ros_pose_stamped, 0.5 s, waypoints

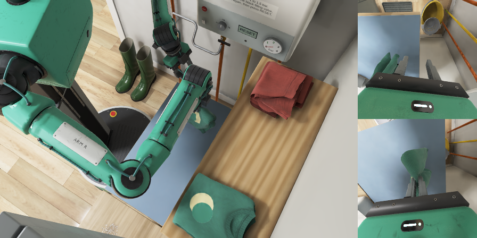R 548 -38 1107, 0 0 -100, 38 93 0, 8. L 467 144 1046, 39 -15 -91, 49 87 7, 50. Base. Camera 645 -533 2142, -14 38 -91, 98 21 -6
right_pose: {position: {x: 0.5481, y: -0.0381, z: 1.1068}, orientation: {x: 0.194, y: 0.981, z: -0.001, w: 0.001}}
right_gripper: {position: 0.0077}
left_pose: {position: {x: 0.4673, y: 0.1437, z: 1.0456}, orientation: {x: 0.257, y: 0.943, z: -0.020, w: 0.212}}
left_gripper: {position: 0.0497}
base: {forward: 0.0000, left: 0.0000, turn_left: 0.000}

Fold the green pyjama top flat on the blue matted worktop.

right_pose: {position: {x: 0.5471, y: -0.0400, z: 1.1067}, orientation: {x: 0.194, y: 0.981, z: -0.001, w: 0.001}}
right_gripper: {position: 0.0080}
left_pose: {position: {x: 0.4669, y: 0.1435, z: 1.0458}, orientation: {x: 0.258, y: 0.943, z: -0.020, w: 0.212}}
